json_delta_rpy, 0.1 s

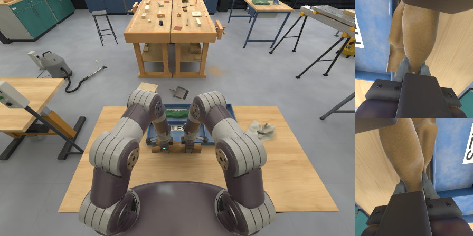R 408 -69 883, 1 0 -100, 100 1 1, 43. L 401 71 886, 1 0 -100, -100 1 -1, 29. Base. Head 0 52. Camera 18 0 1690, 61 0 -79, 0 -100 0

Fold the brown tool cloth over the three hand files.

{"right": {"position": {"x": -13.7, "y": 0.3, "z": -7.1}, "grip": 0.35}, "left": {"position": {"x": -12.8, "y": 0.3, "z": -7.6}, "grip": 0.28}}
